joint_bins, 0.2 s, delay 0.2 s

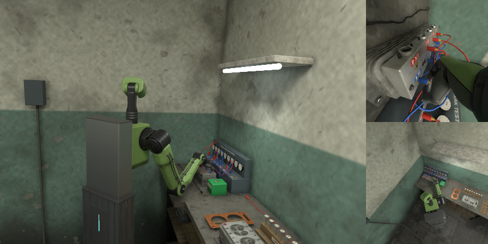R joints 22 4 98 -56 -65, 669 -228 903, 59 -59 -54, 71 71 0, 12, tips 18 28 107, 17 66 108, 6 43 73, -10 40 65. Torso joints 666. Base. Camera -886 -889 1513, 84 51 -16, 52 -85 5

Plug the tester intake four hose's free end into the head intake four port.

127 127 131 126 127 38 128 128 128 128 128 128 128 128 127 128 128 128 128 128 128 128
